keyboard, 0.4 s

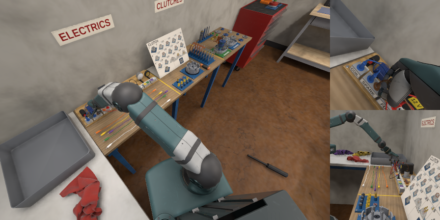R -468 719 514, -11 99 9, -80 -14 58, 0, tips 18 37 107, 18 57 110, 7 45 64. Base. Camera 1629, 0 81 59, 100 0 0

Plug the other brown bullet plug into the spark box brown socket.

> d1 f11
